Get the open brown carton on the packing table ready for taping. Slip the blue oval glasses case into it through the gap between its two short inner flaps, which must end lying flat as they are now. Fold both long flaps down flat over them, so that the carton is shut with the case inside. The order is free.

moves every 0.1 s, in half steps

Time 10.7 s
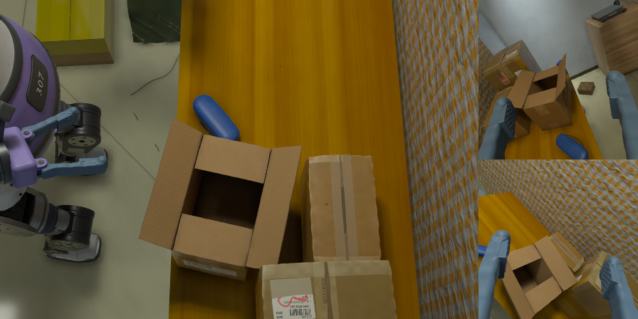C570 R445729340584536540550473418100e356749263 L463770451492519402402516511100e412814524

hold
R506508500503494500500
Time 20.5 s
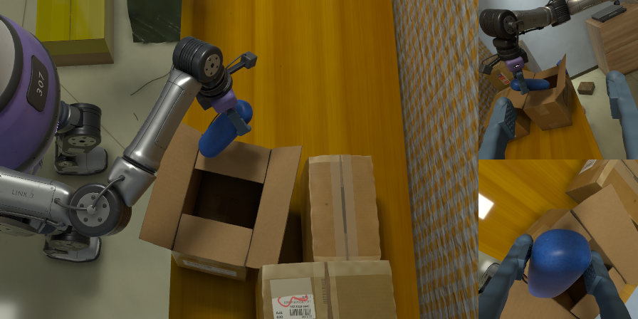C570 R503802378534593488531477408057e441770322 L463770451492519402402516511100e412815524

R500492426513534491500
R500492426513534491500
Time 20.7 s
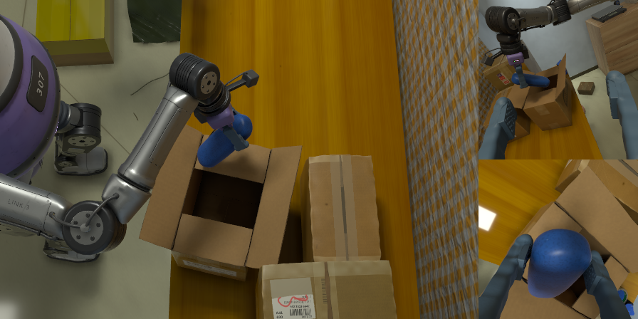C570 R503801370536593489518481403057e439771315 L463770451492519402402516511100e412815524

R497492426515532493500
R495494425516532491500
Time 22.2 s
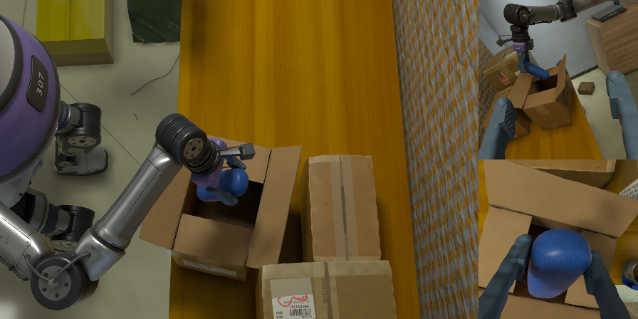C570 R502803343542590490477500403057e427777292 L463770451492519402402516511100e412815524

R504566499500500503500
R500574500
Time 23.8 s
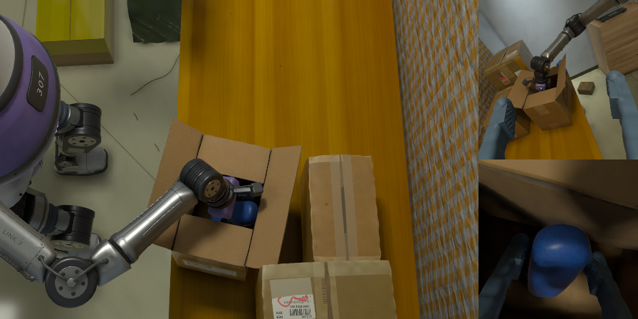C570 R507855342542590491477500403067e423799295 L463770451492519402402516511100e412815524

hold
hold
hold
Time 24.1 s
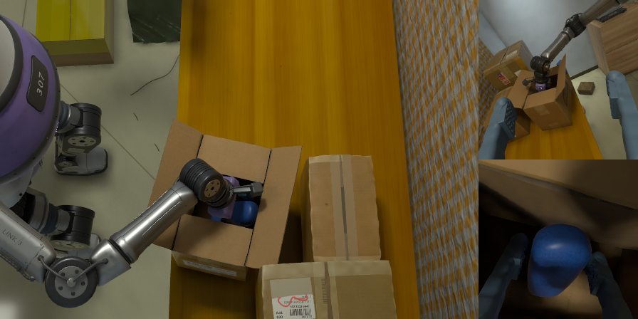C570 R507855342542590491477500403067e423799295 L463770451492519402402516511100e412815524

R500478500
R500452500
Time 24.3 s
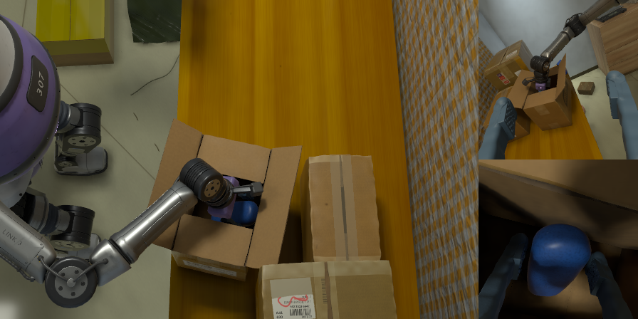C570 R507853342542590491477500403067e423798295 L463770451492519402402516511100e412815524

R500432500
R500424500
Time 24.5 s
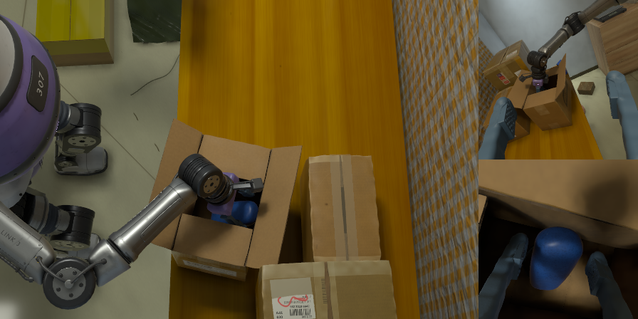C570 R507846342542590491477501403067e424795294 L463770451492519402402516511100e412815524

R500420500
R500420500498500501460
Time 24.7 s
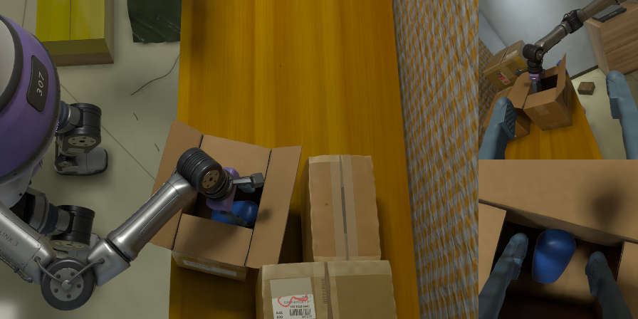C570 R507837342542590491477501403067e425792293 L463770451492519402402516511100e412815524

R507420496500500503460
R518422490501500504460
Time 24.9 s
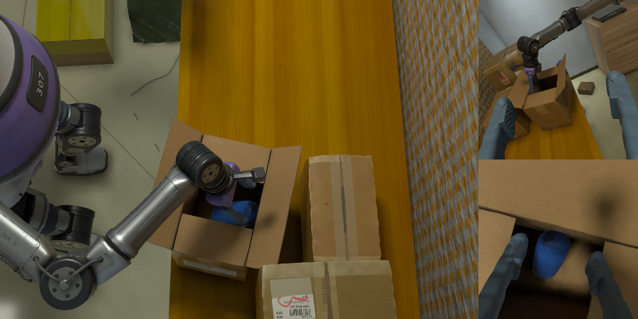C570 R508828342541591490477500403066e426788294 L463770451492519402402516511100e412815524

R537434473502500509500
R557448459502500511460
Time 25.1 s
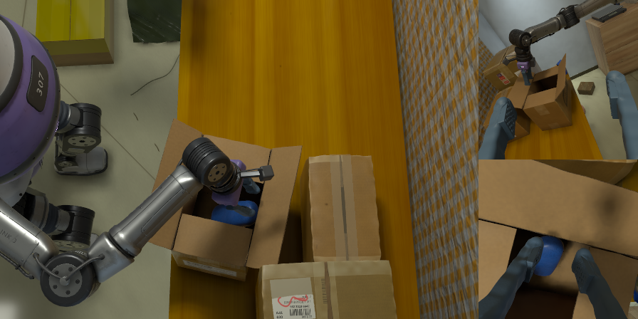C570 R511820339538592491477500403027e428784295 L463770451492519402402516511100e412815524

R569456451503500513473
R570462453502500514500
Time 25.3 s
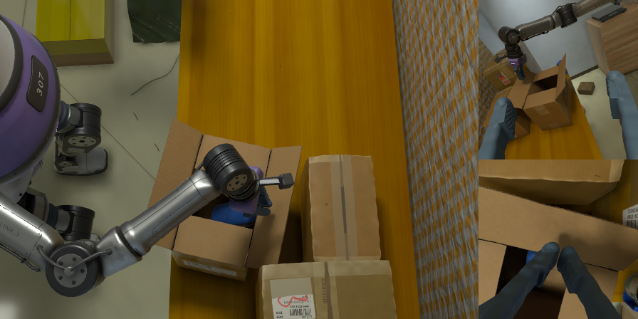C570 R519815334533594492477500403000e432780300 L463770451492519402402516511100e412815524

R567476461502500511500
R562492468501500507500
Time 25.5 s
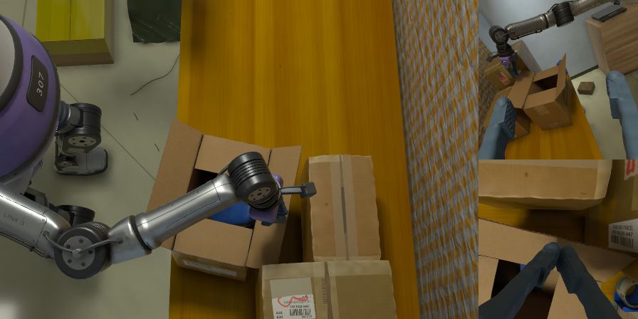C570 R526812329528596494477500403000e436776308 L463770451492519402402516511100e412815524

R550516475500502503500
R532546485
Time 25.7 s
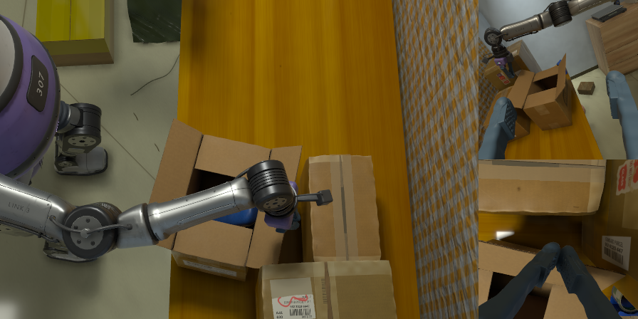C570 R532813326526596494477500403000e439773315 L463770451492519402402516511100e412815524

R518562493499500498500
R510560496
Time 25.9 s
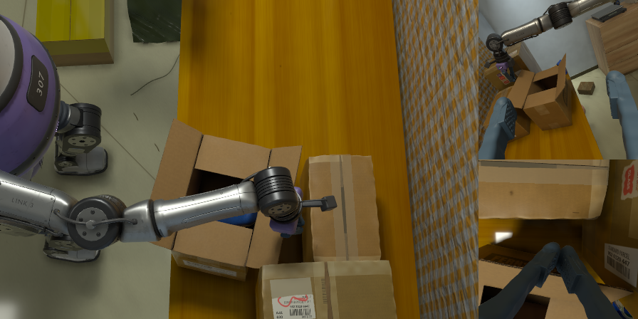C570 R534820325526596494477500403000e440776318 L463770451492519402402516511100e412815524

R500536500
R485500505
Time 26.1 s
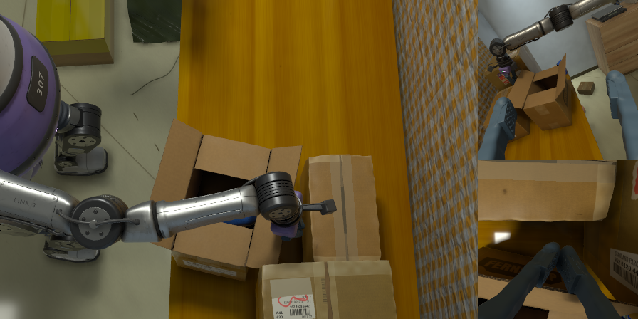C570 R534824325526596494477500403000e440778318 L463770451492519402402516511100e412815524

R470474508
R455464510
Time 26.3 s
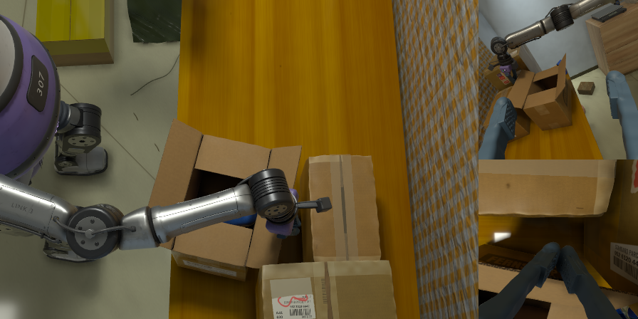C570 R531822326527596494477500403000e438778313 L463770451492519402402516511100e412815524

R447464512499500496500
R440470513498500489500
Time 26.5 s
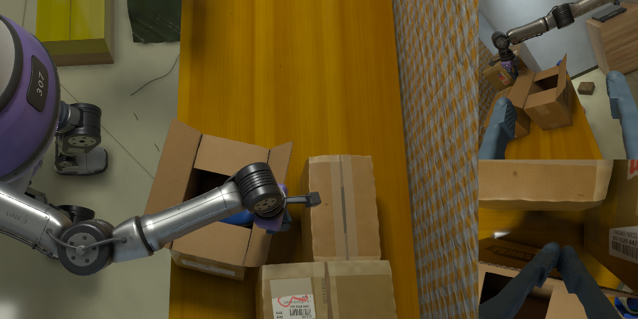C570 R525817328529596493477500403000e435779305 L463770451492519402402516511100e412815524

R434484515496500483500
R432500516494500478500
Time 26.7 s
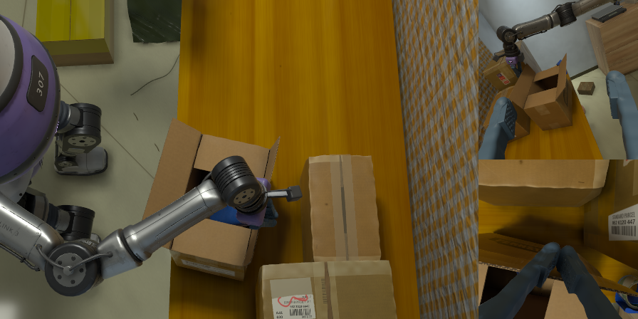C570 R518815329535593491477500403000e429780297 L463770451492519402402516511100e412815524

R433516518493500474500
R437528515494500471500
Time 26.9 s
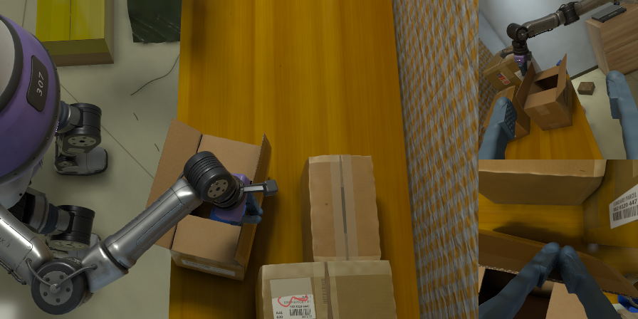C570 R510817331545589489476499403000e423783289 L463770451492519402402516511100e412815524

R445538513495500473500
R458546510495498476500
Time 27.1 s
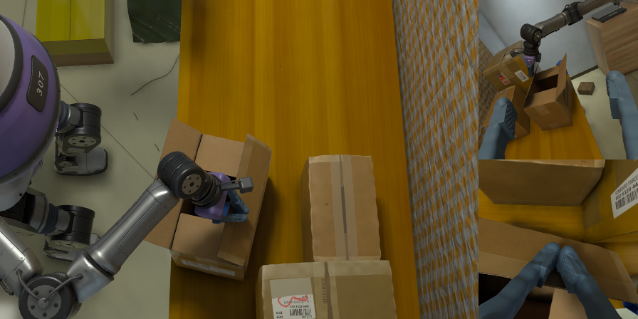C570 R504820332554583487476500403000e418786284 L463770451492519402402516511100e412815524

R472546508494498478500
R484538506496500483500
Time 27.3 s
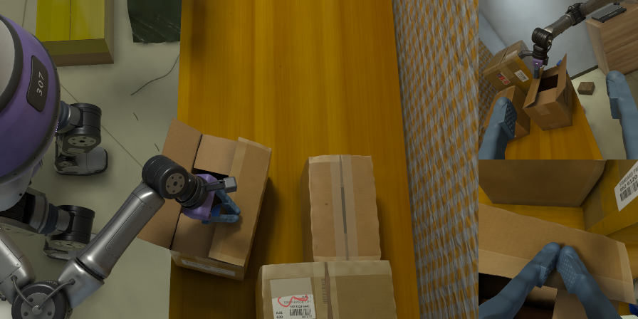C570 R501826333561578485477500403000e414789281 L463770451492519402402516511100e412815524

R491526505498500489500
hold
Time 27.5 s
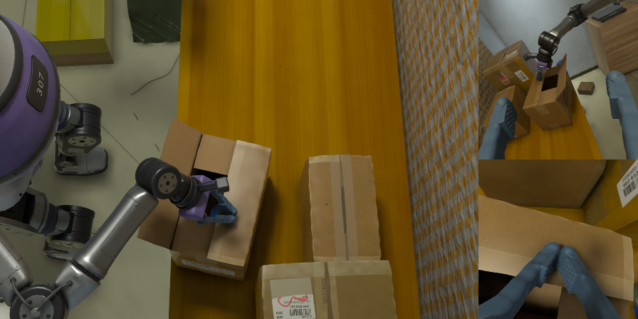C570 R500829334565574484477500403000e413791281 L463770451492519402402516511100e412815524

R500502500
hold
hold
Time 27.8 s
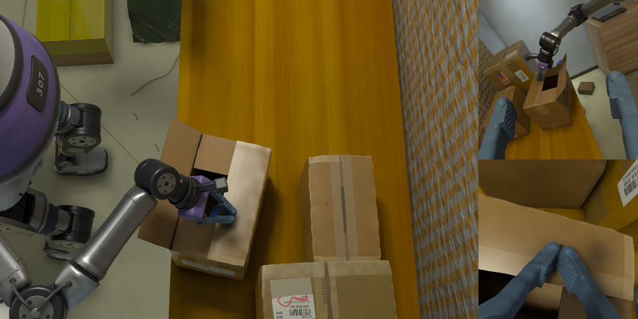C570 R500829334565574484477500403000e412791281 L463770451492519402402516511100e412815524

R491478502
R480452504
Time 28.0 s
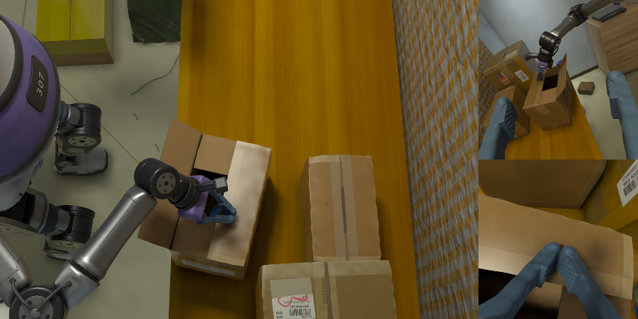C570 R499827334565574484477500403000e412791280 L463770451492519402402516511100e412815524

R467432508500500503500e496470490
R454426511501500507500e498462489
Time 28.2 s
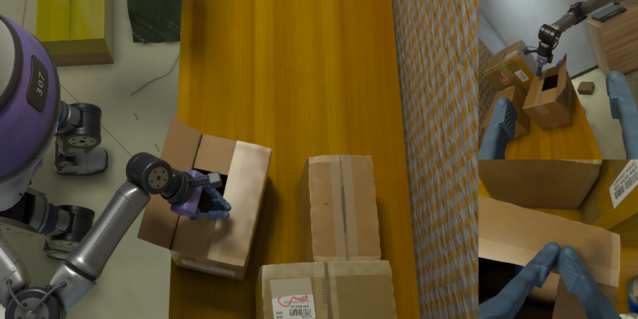C570 R495820335565575485477500403000e412788279 L463770451492519402402516511100e412814524

R432440516503500516500
R412460521505500524500
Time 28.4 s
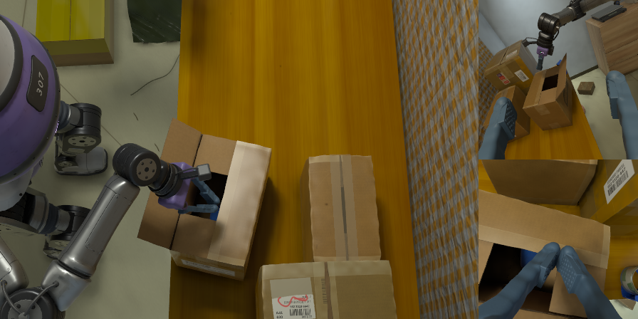C570 R488813336561578486477500403000e412784278 L463770451492519402402516511100e412815524

R403480523508502530500
R396494524509502535500
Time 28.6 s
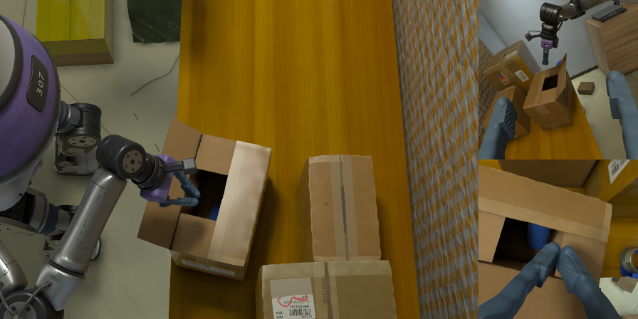C570 R478810339552584488477500403000e411782277 L463770451492519402402516511100e412815524

R395500525509500535500
R399506524508500533500
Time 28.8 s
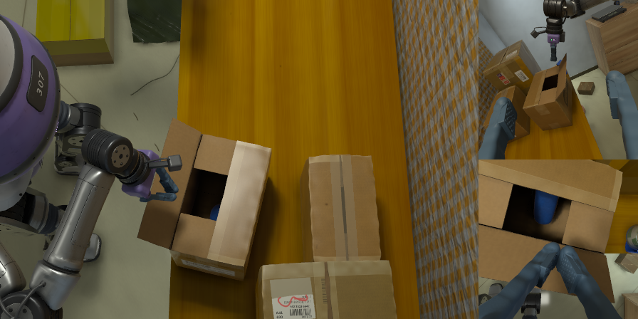C570 R466810342541591491477501403000e410782277 L463770451492519402402516511100e412815524

R405524522505502524500
R419544520502502514500
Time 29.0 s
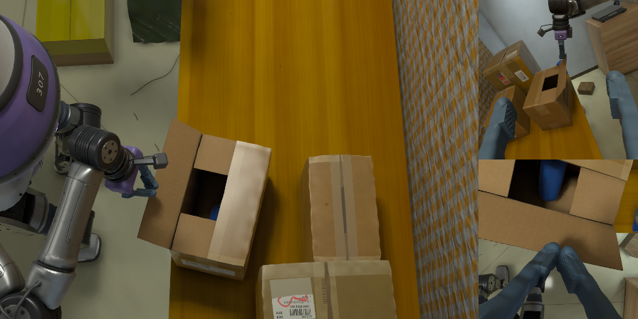C570 R456812344533594492476500403000e410782276 L463770451492519402402516511100e412815524

R461560510501500507500
R503566500e486518493
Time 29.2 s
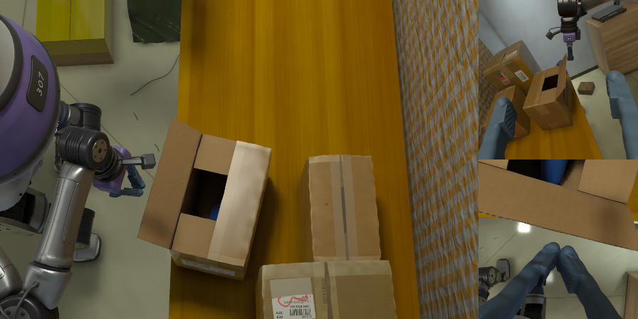C570 R450818345531595492476500403000e408785276 L463770451492519402402516511100e412815524

R522560494
R526540493
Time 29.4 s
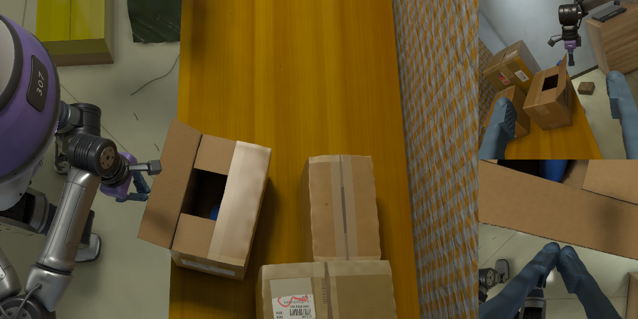C570 R453825345530595493476500403000e407786276 L463770451492519402402516511100e412814524

R526510493
R526480493
